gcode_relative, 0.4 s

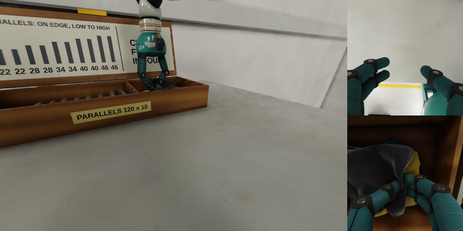R 622 -202 62, 0 1 -100, 0 100 1, 0, tips 0 -13 145, 12 4 146, -12 4 147. L 329 309 186, 1 -1 -100, 1 -100 1, 49, tips 0 33 145, 12 -32 147, -12 -33 146. Base. Head -28 24. Camera 186 -43 161, 81 -43 -41, -47 -88 0

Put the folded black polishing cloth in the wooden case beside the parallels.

T1 G91 G1 X0.3 Y0.4 Z-5.0
T2 G91 G1 X0.0 Y0.0 Z0.0 A0.0 B0.0 C0.0 S49.5
